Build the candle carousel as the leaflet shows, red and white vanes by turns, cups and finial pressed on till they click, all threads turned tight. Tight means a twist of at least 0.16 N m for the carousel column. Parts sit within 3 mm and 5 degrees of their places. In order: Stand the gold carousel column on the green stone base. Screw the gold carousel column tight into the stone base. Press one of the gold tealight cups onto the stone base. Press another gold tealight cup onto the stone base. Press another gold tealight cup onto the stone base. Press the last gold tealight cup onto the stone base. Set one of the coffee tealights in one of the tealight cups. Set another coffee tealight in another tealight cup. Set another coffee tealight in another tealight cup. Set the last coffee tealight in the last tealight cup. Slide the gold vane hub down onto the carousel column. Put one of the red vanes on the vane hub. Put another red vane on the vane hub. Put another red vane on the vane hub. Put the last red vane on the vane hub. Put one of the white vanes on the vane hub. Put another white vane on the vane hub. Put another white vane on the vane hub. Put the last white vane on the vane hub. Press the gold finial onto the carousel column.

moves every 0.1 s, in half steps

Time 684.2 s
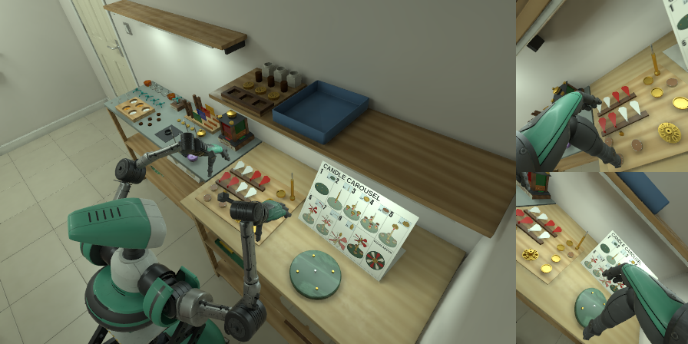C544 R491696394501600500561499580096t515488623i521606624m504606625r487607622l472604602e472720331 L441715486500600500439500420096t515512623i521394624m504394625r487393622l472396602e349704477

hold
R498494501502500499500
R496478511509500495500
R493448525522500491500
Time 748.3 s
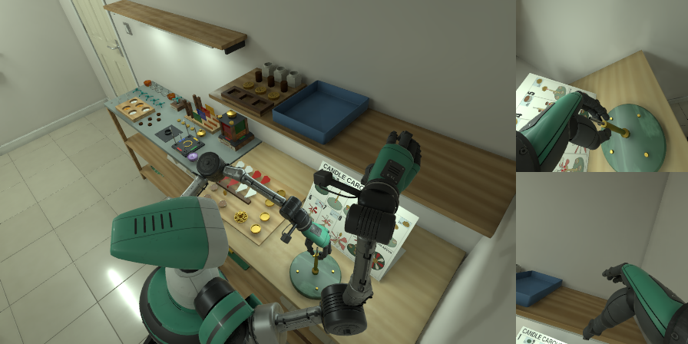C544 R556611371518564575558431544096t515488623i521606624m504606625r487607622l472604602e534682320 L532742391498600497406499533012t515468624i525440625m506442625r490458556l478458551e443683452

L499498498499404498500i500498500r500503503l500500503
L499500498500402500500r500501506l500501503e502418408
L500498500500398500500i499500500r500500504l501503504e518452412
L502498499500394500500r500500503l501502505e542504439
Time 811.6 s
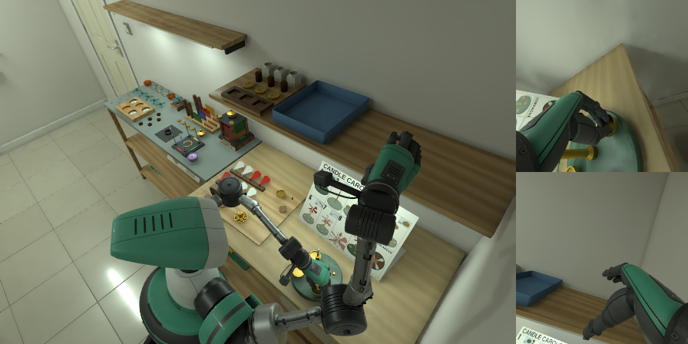C544 R556611371518563575558431544096t515488623i521606624m504606625r487607622l472604602e534682320 L531767371502600504411500545003t516462624i523444625m507444625r490460566l479461560e456714447

hold
Li501499500
hold
Lt500501501m500498502
hold
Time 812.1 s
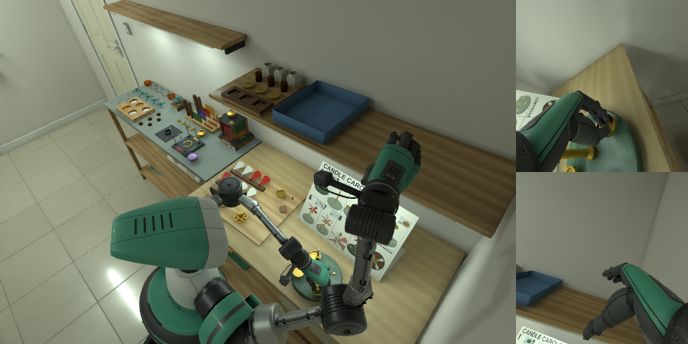C544 R556611371518563575558431544096t515488623i521606624m504606625r487607622l472604602e534682320 L530767371502600504411500545004t515463624i524444625m507444625r490460566l479461560e456714447

Lm499498502
Lt500501500
Li500499501
L501504502
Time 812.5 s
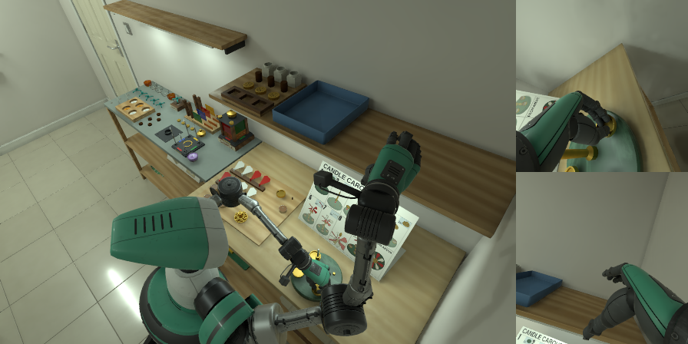C544 R556611371518563575558431544096t515488623i521606624m504606625r487607622l472604602e534682320 L530767371502600504411500545004t515463624i524444625m506444626r490460566l479461560e456714447

L501508502m500498500
L501514502
L501520502i500499500m501497500
L500528503m501497501e502504499
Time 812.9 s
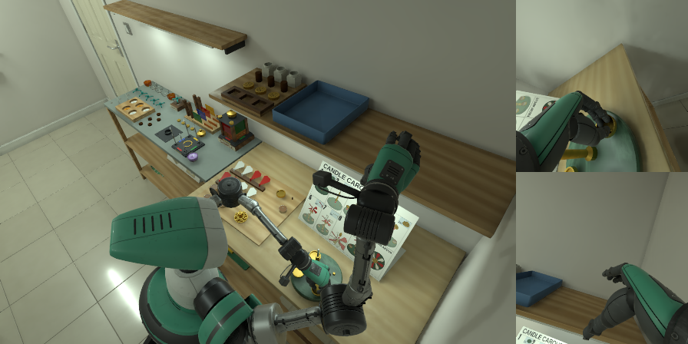C544 R556611371518563575558431544096t515488623i521606624m504606625r487607622l472604602e534682320 L530768370503600504411500546004t515463624i524445625m506445624r490460566l479461560e456714447

L500532503m501496502
L503536503501500502500i500498500
L503540503
L501538502m500495503
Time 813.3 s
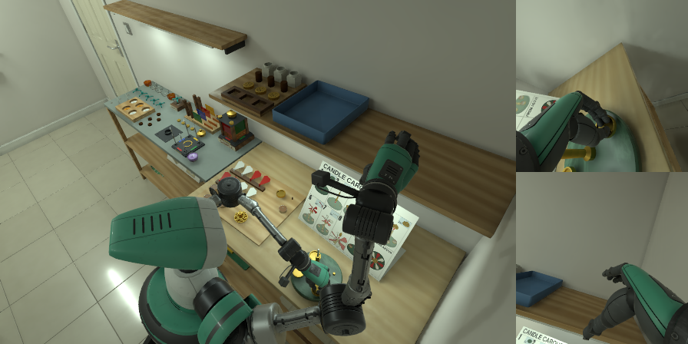C544 R555611371518563575558431544096t515488623i521606624m504606625r487607622l472604602e534682320 L530769371503600504411501546004t514463624i523445624m506445625r490460566l479461560e456714447

Li501497501
Li501497502
Li501496502
L501534502t501503501i501492502m501491502
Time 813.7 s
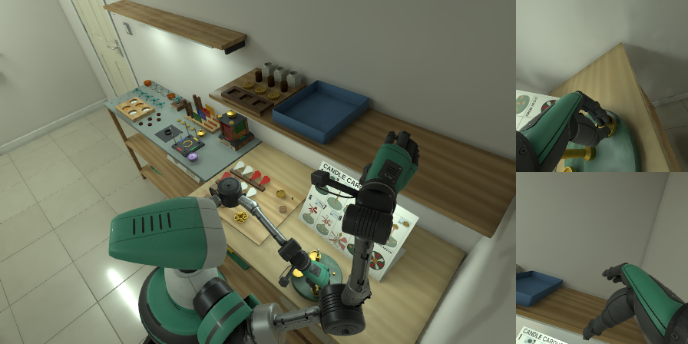C544 R555611371518563575558431544096t515488623i521606624m504606625r487607622l472604602e534682320 L530769371503600504411501546004t514463624i523446625m506444625r490460566l479461560e456714447

L501516502t502510500i501484501m501484501
L500496500t502518500i502476501m500476501
L502482499t502528500i501469500m500470500
L500470497t502535501i501466499m499468500
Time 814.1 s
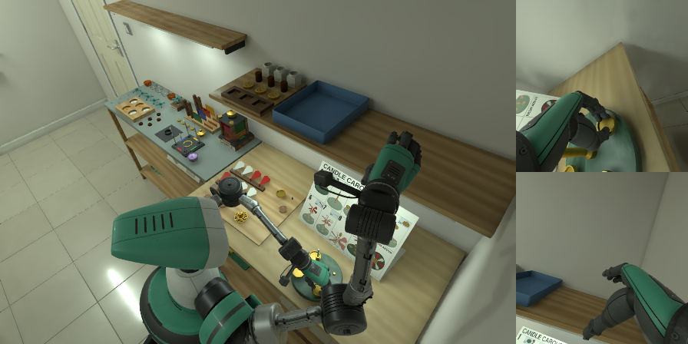C544 R557611371518564575558432544096t515488623i521606624m504606625r487607622l472604602e534682320 L530767371502600505411500545028t515472623i523430625m506426625r490460566l479461560e456713448

L492462497i500477499m499481499
L480450496t499503500i500501500m500503500
L450442501502502499500t498493501i500511502m500511501e477466525
L423440515503504497500t499491501i500511501m501511501e460460543
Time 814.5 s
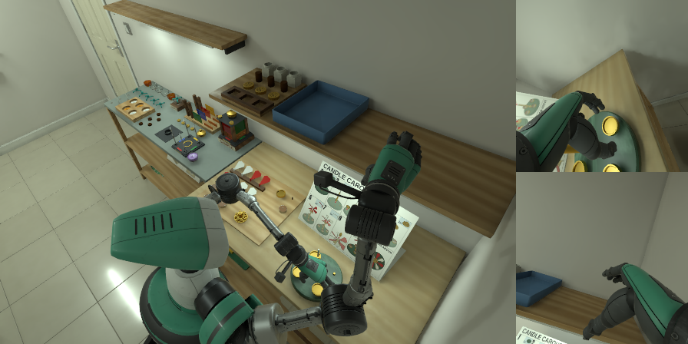C544 R557611371518563575558431544096t515488623i521606624m504606625r487607622l472604602e534682319 L525758370503600505411500546061t515491624i524415625m506415625r490460566l479461560e454709450

L414450544504506499500m500506500e441468560
L421462577503506500500e422482572
L441474603503506500500t500499500i500501500
L460484618503504500500
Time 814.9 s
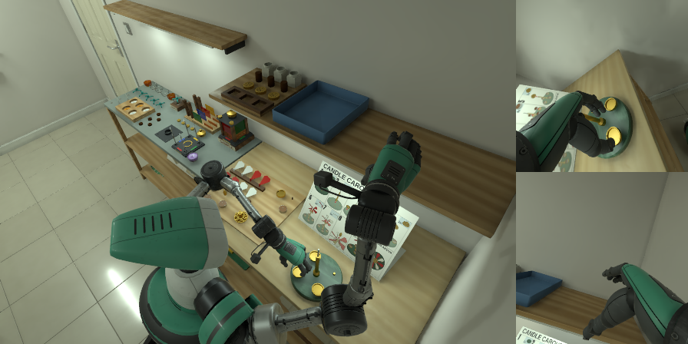C544 R556611371518563575558431544096t515488623i521606624m504606625r487607622l472604602e534682319 L510749385505600507413501550051t515486624i524420625m506420625r490460566l479461560e438704464

L475490623504504502500
L485492625504506502500
L492496627503506500500e416512534
L496498629504504499500
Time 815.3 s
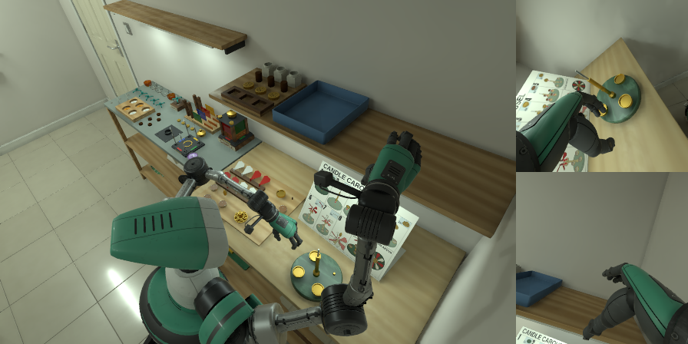C544 R556611371518563575558431544096t515488623i521606624m504606625r487607622l472604602e534682319 L506747411506599509415500553050t515486624i524421625m506421625r490460566l479461560e418708475

L499500629504504499500
L499504626503506500500
L502506626503506500500
L503508625503506500500
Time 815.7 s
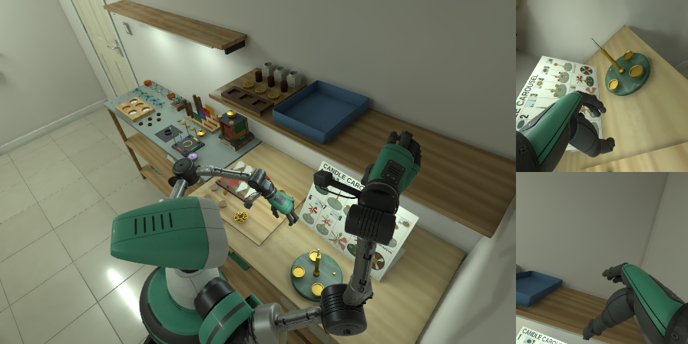C544 R556611371518563575558431544096t515488623i521606624m504606625r487607622l472604602e534682320 L506748439507599511417500556050t515486624i524421625m506421625r490460566l479461560e406712478

L503512625504506499500e476510503
L502514626504506499500e483508502
L501518625e493512501
L499522623502504499500e500516500
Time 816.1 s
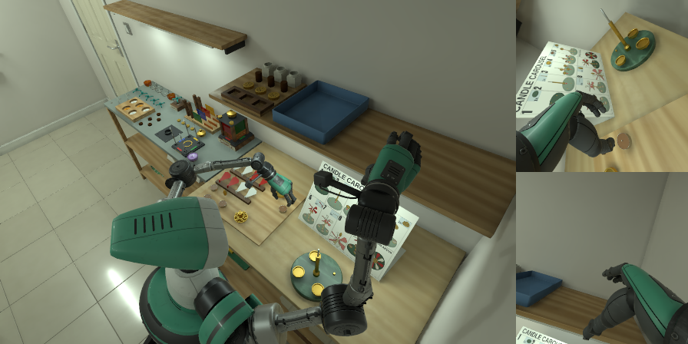C544 R556611371518563575558431544096t515488623i521606624m504606625r487607622l472604602e534682319 L507751466508599512419499559050t515486624i524421625m506421625r490460566l479461560e403714478

L498528619503506497500e507514499
L497536612504506499500
L494544588504506499500
L495546561
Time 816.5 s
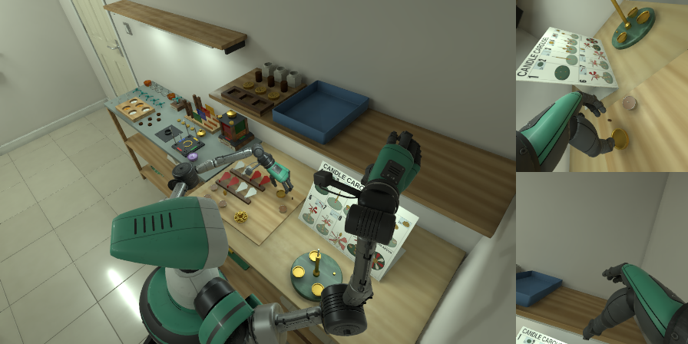C544 R556611371518564575558431544096t515488623i521606624m504606625r487607622l472604602e534682319 L506758489510599513422500563050t515486624i524421625m506421625r490460566l479461560e405718478

L497542532
L499532511
L500518500
hold
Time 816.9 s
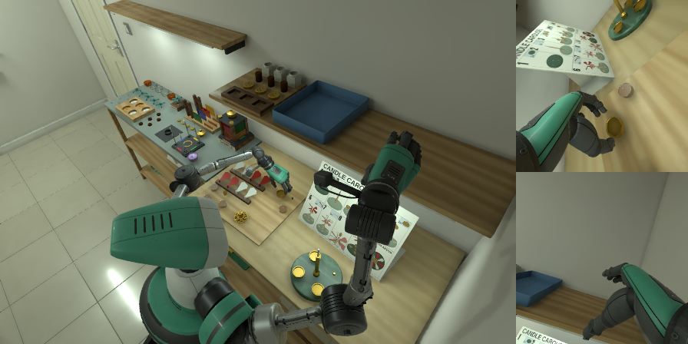C544 R556611371518563575558431544096t515488623i521606624m504606625r487607622l472604602e534682319 L506765493510599513422499563050t515486624i524421625m506421625r490460566l479461560e406721477

hold
hold
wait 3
L500514500502502499500
L498532501
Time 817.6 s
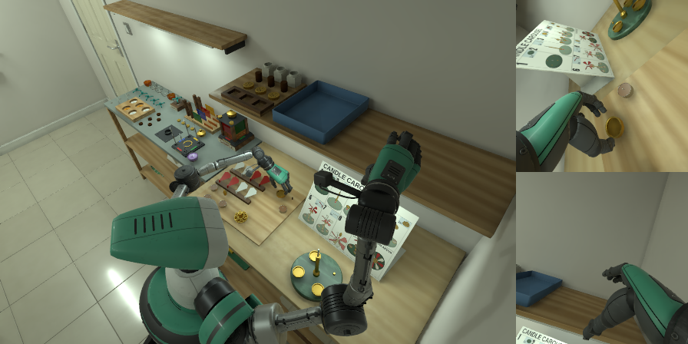C544 R556611371518563575558431544096t515488623i521606624m504606625r487607622l472604602e534682319 L506766493510598514422499563050t515486624i524421625m506421625r490460566l479461560e406721477

L497536500
L500528500499500498500
L500516500
L500506500
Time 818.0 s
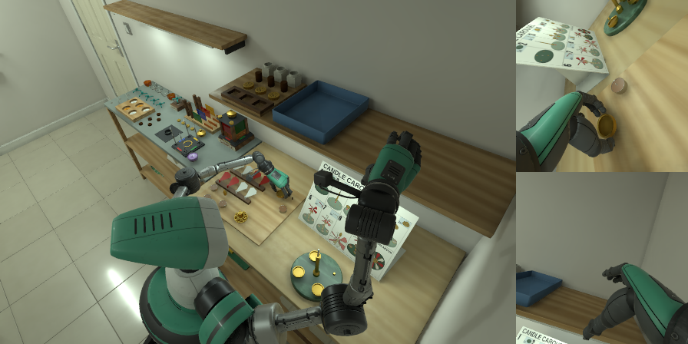C544 R556611371518564575558431544096t515488623i521606624m504606625r487607622l472604602e534682319 L506773493511598514423500564050t515486624i524421625m506421625r490460566l479461560e405724477

hold
hold
Lt500498500i500503500m500502500
Lt500495500i500505500m500505500
hold
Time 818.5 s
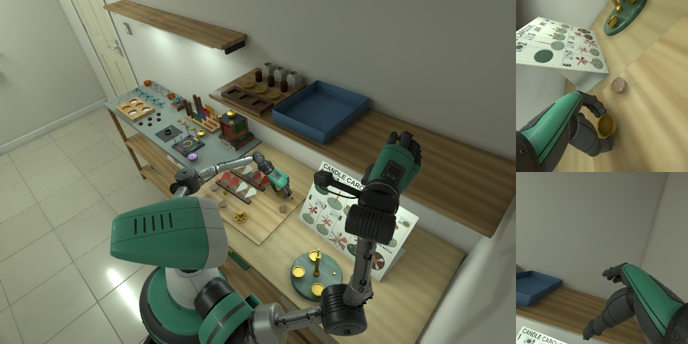C544 R556611371518563575558431544096t515488623i521606624m504606625r487607622l472604602e534682319 L506773493511598514423500564044t515483624i524424625m506424625r490460566l479461560e405724477

Lt500496500i500505500m500505500
Lt500501500i500501500m500505500
Lt500496500i500501500m500501500
Lt501488498i500503499m500503499r500500498l500500498
Lt501481496i499507499m500505498r500500497l501500497
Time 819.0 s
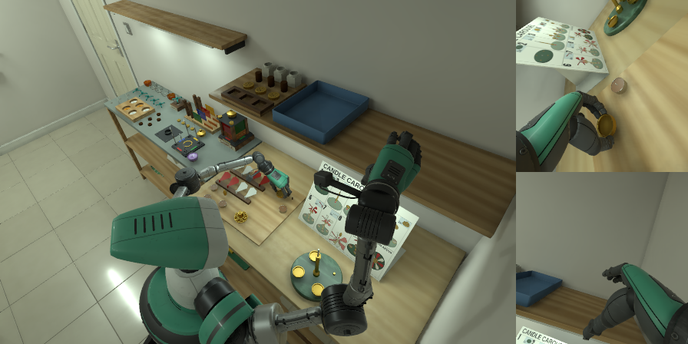C544 R556611371518563575558431544096t515488623i521606624m504606625r487607622l472604602e534682319 L506773493511598514423500564041t515481624i524426625m506425625r490460565l479461559e405724477

Li499508499m500507498
Lt501483496i499510498m500510497r500500497l501499497
Lt501484497r500500497
Li499510498l500500498
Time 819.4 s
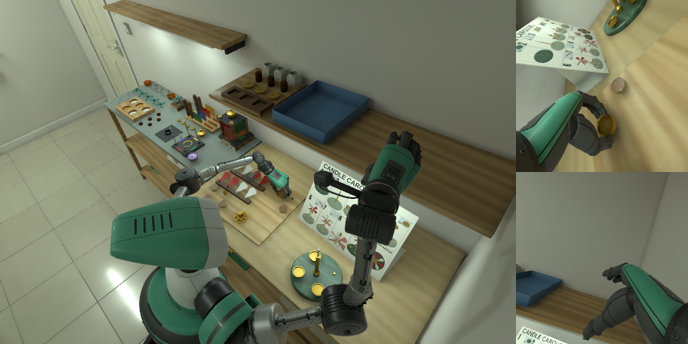C544 R556611371518563575558431544096t515488623i521606624m504606625r487607622l472604602e534682319 L506773493511598514423500564039t515480624i524426625m506426625r490460561l479460555e405724477

Lr500500497l500500498
L499496498
L499482498r500499497l500499498
L500466497500502500500e500482503
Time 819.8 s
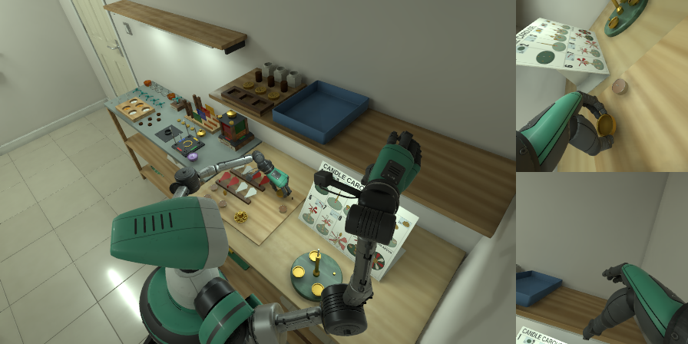C544 R556611371518563575558431544096t515488623i521606624m504606625r487607622l472604602e534682319 L506770493511598513423500564039t515481624i524427625m506426625r491459558l479460553e405724477

L501460483500508500500
L502462463500514500500r499499499l500499498
L511462431500526500500
L518462402500534500500
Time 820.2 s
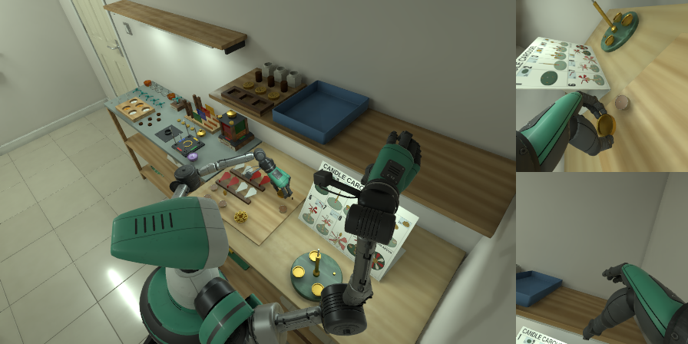C544 R556611371518564575558431544096t515488623i521606624m504606625r487607622l472604602e534682320 L507762482513598512433500574039t515481624i524427625m506426625r490458557l478458551e406721478

L529466384500540500500r500499499e534490494
L536472380500540500500e550488490
L544478381500538500500e562492486
L546484382500536500500e568496480
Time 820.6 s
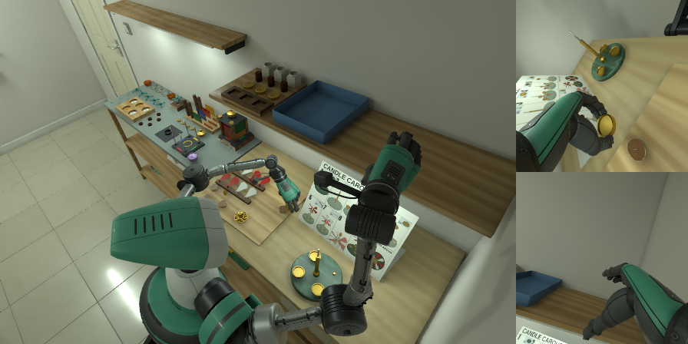C544 R556611371518563575558431544096t515488623i521606624m504606625r487607622l472604602e534682320 L515757457516598508457500590039t515481624i524427625m506426625r490458556l478458551e416719476

L553490384500530500500e573498473
L556494384500522500500e576498468
L558498385499516498500e575498464
L560500386499510498500e574496456
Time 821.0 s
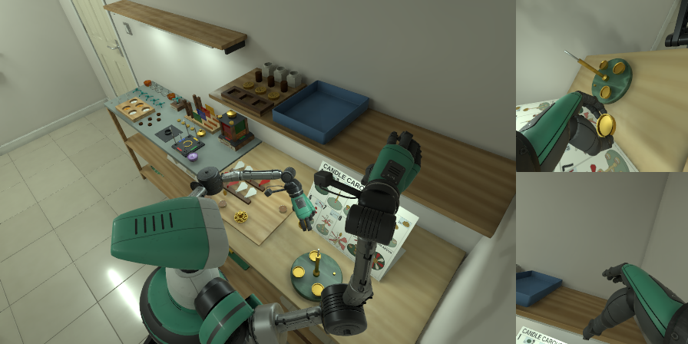C544 R556611371518564575558431544096t515488623i521606624m504606625r487607622l472604602e534682320 L527756432517598505471500596039t515481624i524427625m506426625r490458556l478458551e432718469

L560504386499506498500e575498450
L558508387500504500500e573498444
L557512386500504497500e573500438
L555514387500504497500e570502431
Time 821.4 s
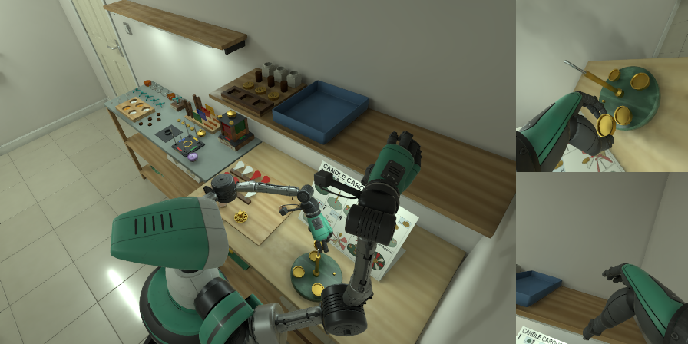C544 R557611371518564575558431544096t515488623i521606624m504606625r487607622l472604602e534682320 L540758407518598505475500597039t515481624i524427625m506426625r490458556l478458551e448717457

L552518393499506498500e558500427
L544520402499506498500e556492427
L532520424500508497500e539492442
L519520449500508497500
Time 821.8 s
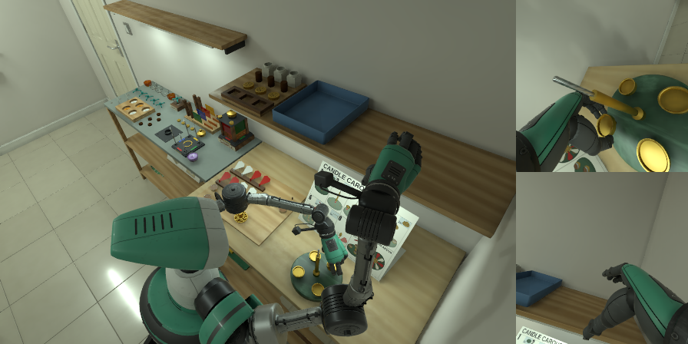C544 R557611371518563575558431544096t515488623i521606624m504606625r487607622l472604602e534682320 L548763388518598504481500598039t515481624i524427625m506426625r490458556l478458551e460716441

L510522475
L503524495
L500516503500500500500
hold
